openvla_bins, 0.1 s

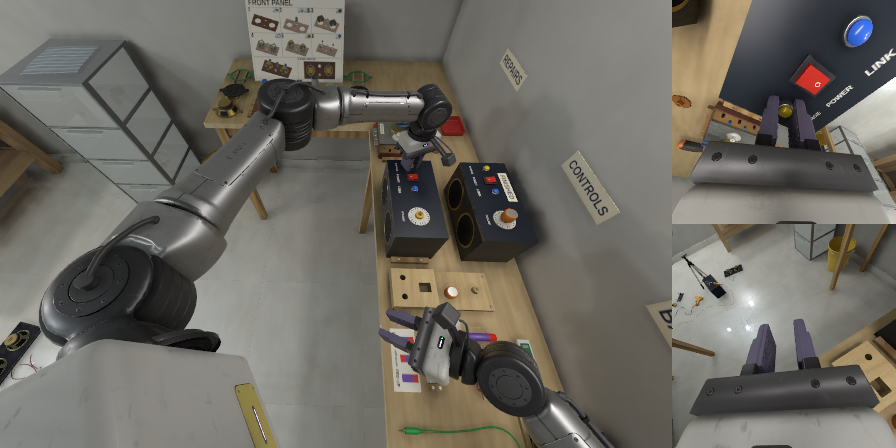R 99 184 435, -81 -14 58, 46 -77 45, 26. L 214 -176 702, -1 52 86, -93 32 -20, 16. Base. Camera 655, 0 -51 -86

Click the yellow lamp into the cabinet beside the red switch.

128 128 128 128 128 128 69 130 124 122 128 129 127 0 128 128 128
